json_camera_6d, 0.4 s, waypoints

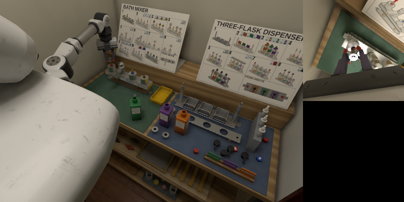R -248 -252 1028, 1 72 69, 97 -17 16, 30. Camera 676, -1 -72 -69
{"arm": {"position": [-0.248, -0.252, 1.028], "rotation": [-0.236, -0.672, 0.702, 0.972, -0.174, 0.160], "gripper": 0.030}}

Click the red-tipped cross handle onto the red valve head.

{"arm": {"position": [-0.249, -0.249, 1.030], "rotation": [-0.238, -0.673, 0.700, 0.971, -0.175, 0.162], "gripper": 0.020}}
